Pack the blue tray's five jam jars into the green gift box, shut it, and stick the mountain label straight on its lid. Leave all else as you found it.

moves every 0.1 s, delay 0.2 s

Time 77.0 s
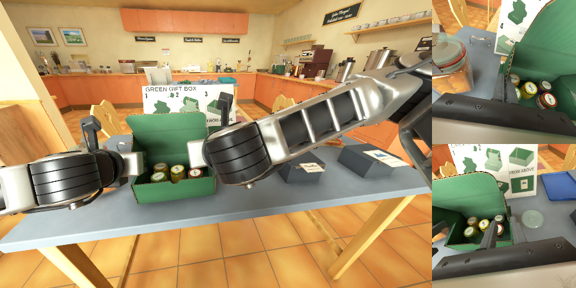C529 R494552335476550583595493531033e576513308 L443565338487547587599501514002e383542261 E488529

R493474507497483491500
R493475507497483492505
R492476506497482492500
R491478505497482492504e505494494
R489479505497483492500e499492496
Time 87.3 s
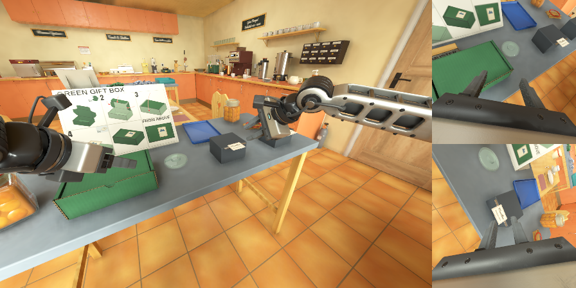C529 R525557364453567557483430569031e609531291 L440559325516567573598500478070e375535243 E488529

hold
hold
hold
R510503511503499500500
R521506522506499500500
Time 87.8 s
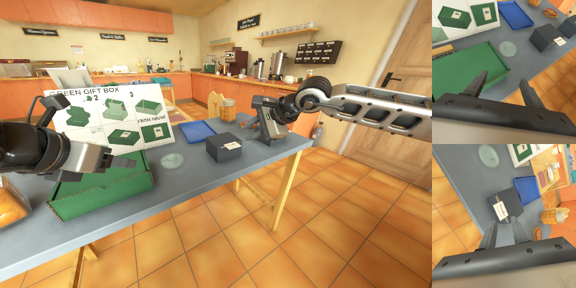C529 R525558364453568557482430569031e609530291 L440559325516567573598500478070e375535242 E488529

R531510531507499500500
R535510535509498500500
R538511536510498500500
R540511535510498500500
R542510532510498500500
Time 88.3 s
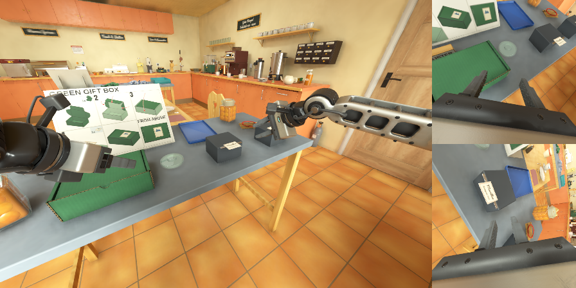C529 R540562380451559564480421558031e612536288 L440559325516567572598500478070e375535242 E488529

R544510529510498500500
R546511525510499500500
R548511521510500500500
R549511517510501500500
R549510514510501499500
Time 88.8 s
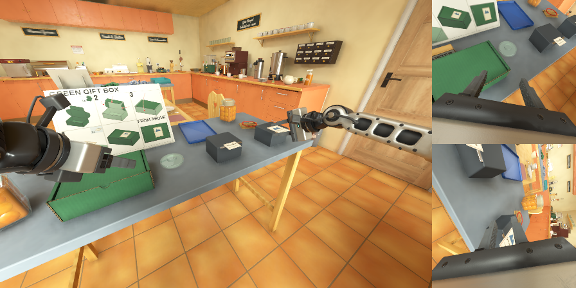C529 R564568394449547572480412543031e614542286 L440559325516567572598500478070e375535242 E488529

R543509510508501499500
R533507507506502500500
R517504503
R505501501
R500500500
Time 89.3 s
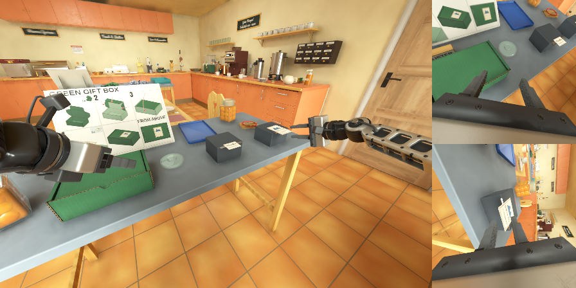C529 R584572399451537579481407532031e615548284 L440559325516567572598500478070e375535242 E488529

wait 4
R499501500
hold
hold
hold
R495505511501499500500e492500512
R491509522e483505523
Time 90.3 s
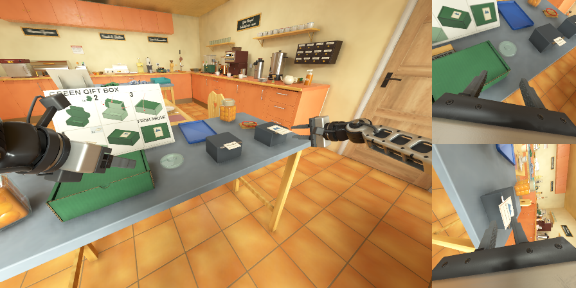C529 R583572399451538579481407532031e615548284 L440559325516567572598500478070e375535242 E488529

R489509524
R491509517
R495504509500500500500
hold
hold
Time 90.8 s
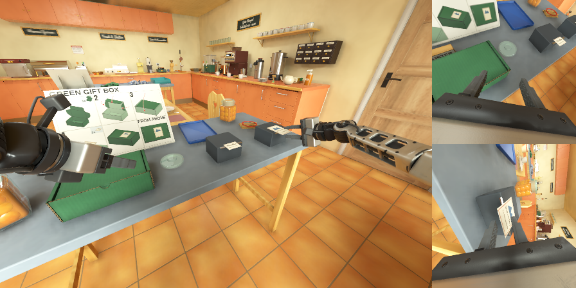C529 R579577408450537579480407531031e608551293 L440559325516567572598500478070e375535242 E488529

R500500500500500500470
hold
hold
hold
hold
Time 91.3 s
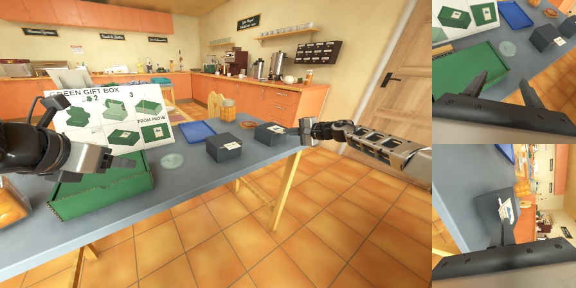C529 R579575409450536579481407530000e608551294 L440559325516567573598500478070e375535243 E488529

hold
R502497498 L491500504499504501487
R503486495 L481500508498509501467
R500470492499500499500 L472500511498513501500
R494463488 L468500512498515501479
R476470485499498500500 L465500514498516501500
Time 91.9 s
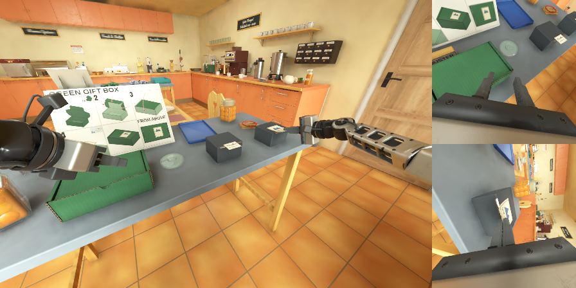C529 R579571407450537579480407531000e610547291 L435559327521569569595501470037e373537237 E488529

R460482481499497500500 L465500514498517501484
R451489478500496500500 L465500513499517502500
R449491478500497500500e504488495 L466500512498517502500e502502503
R449493478500497500500e501487498 L466501513498517502500
R449493478500497500500e498489502 L466500513498516502500
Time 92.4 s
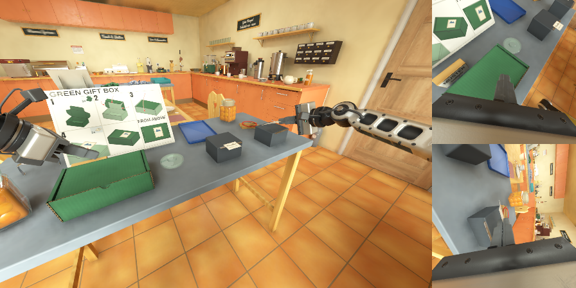C529 R562559398447538576478407531000e613540287 L416559334539572558582501443000e373538237 E488529

R449494478500496501500e496488504 L472500510498513501500
R448495478500496501500e493490508 L479501507499510501500
R448495478500496500500 L488501504
R449495478499497500500 L496500502500502501500
R449495478499497500500
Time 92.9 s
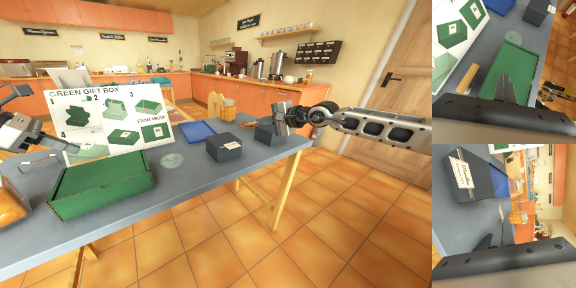C529 R534556386443537573477407529000e611535290 L402559339551574544566500425000e376538245 E488529

R449496479500496500500
R449496479500496501500
R449496478500496501500
R448496478500496500500e476498520
R448496478500496500500e471496521
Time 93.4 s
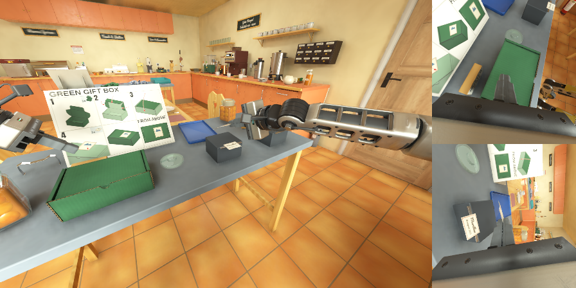C529 R507553374438537569475407528000e601535299 L402559339550574544565500424000e376538246 E488529

R449496478500497500500e470497520
R449497478500497500500e466499520
R449498478e463499519 L500500500
R450499478500498500500e461499517
R450500478e457499515
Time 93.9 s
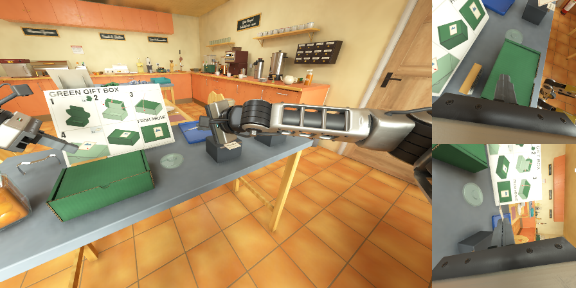C529 R480551362434537565473407526000e584533310 L401559339550574544566500425000e376538246 E488529

R450501478500500500500
R451503477500502500500
R452504476500505500500
R453507475501507500500
R454509475501508500500
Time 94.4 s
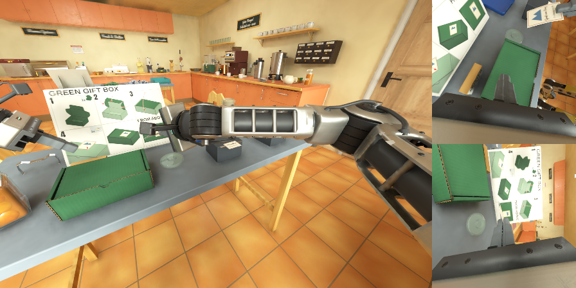C529 R453552350434538565473407527000e558533317 L401558339550574544566500425000e376537246 E488529

R456512475500510500500
R458513475500512501500
R465512477500511501500e445497483
R474509482500509500500e456489482
R486504491e475489488
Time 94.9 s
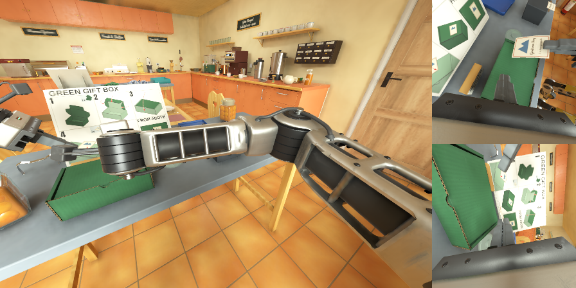C529 R429557337447537576479407531000e526535312 L401558339550574544566500425000e376537246 E488529

Re492497496
R501500501500500500500
hold
hold
hold
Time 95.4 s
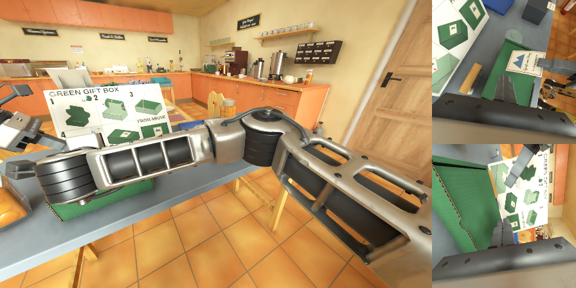C529 R424560334452537579481407532000e520533309 L401559339550574544566500425000e376538246 E488529

hold
L499500499
hold
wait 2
R500511501
R500522502 L501502501
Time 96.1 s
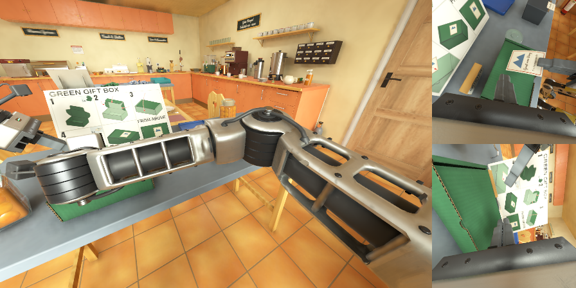C529 R424560334452537579481407532000e520533309 L401559339550574544566500424000e376538245 E488529

R499525502 L509507507
R499523502 L518513513
R500520502 L527518519
R500517502 L530521522
R499509501 L526522519
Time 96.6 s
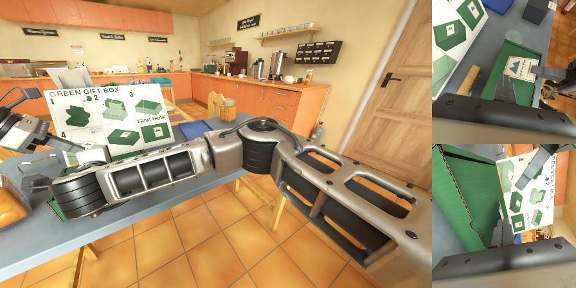C529 R424570335452537579481407532000e520539309 L406563343550574544566500425000e377539250 E488529

R499503500 L518521513500499500500
L509519506
R500500500500500500512 L503515502
R500497500 L500509500
R501495498
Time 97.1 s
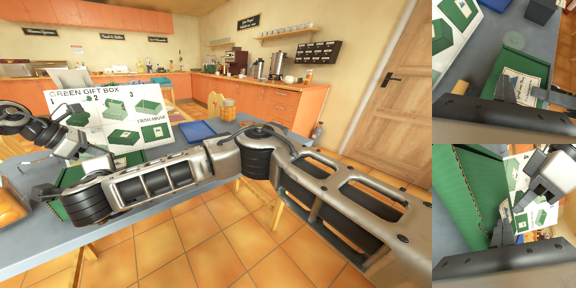C529 R424573335452537579481407532000e519541309 L416574350550575544566500425000e380543255 E488529

R507496489e501486500
R516498483e506481502
R527497497e521488509
R534497516e532493513
R530498528
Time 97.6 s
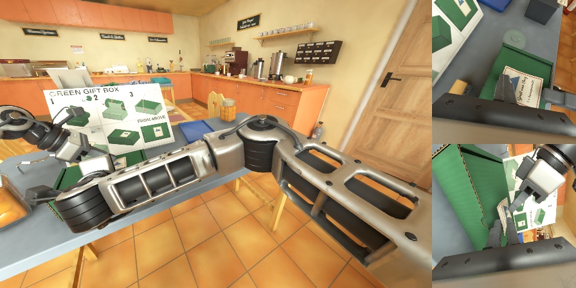C529 R428572331452537579481407532012e523535311 L416574350550574545566501425000e380543255 E488529

R520500529
R509508521
R502514511
R499512504
hold
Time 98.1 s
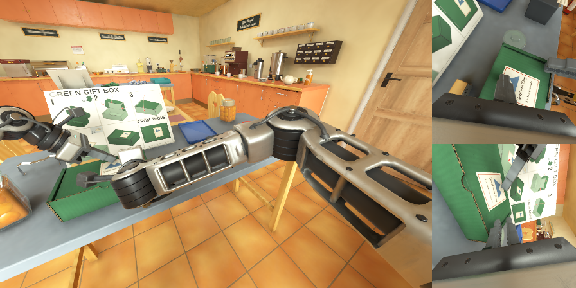C529 R439573342452537579481407532012e534536314 L416575350550574545566501425000e380543255 E488529

hold
hold
L511503507
R499507502 L519502512
L507502505
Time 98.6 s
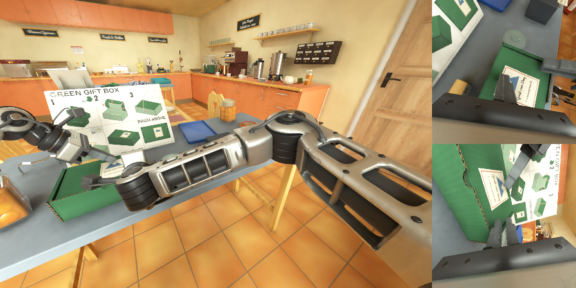C529 R439574343452536580481407531011e534536315 L417575351550574545566501425000e380543256 E488529

L486502492
L472502484
L471502482
L485502482
L501503484
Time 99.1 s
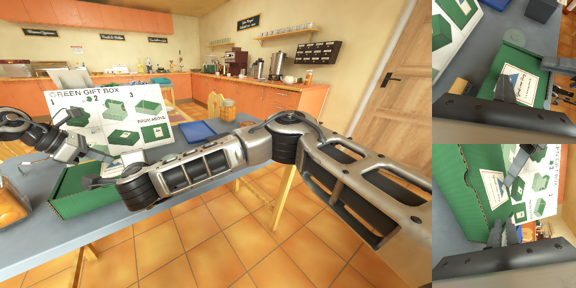C529 R439574343451536580482407531011e534536315 L412575348551574545566500425000e378544252 E488529

L515503496
L525502508
L531502517
L531502517
L524503504
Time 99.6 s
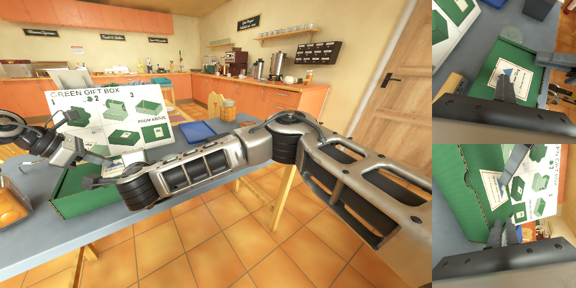C529 R439574343452536580482407531011e534536315 L420575347549575545566501425000e378543252 E488529

L513502490
L496502483
R499507500 L480502482
L470502482
L472502483
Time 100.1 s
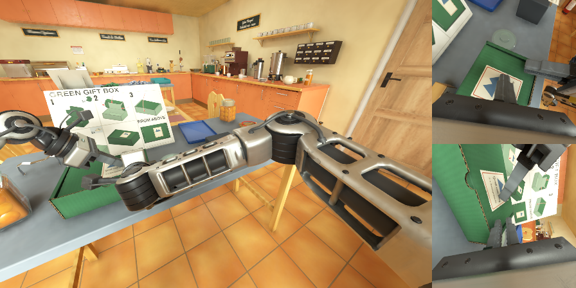C529 R439574343452536580482407531011e534536315 L423575343550574545566501425000e377544249 E488529

L485502483
L502502484499500500500
L516502495
L525502509e505497515
L529502518e508496522
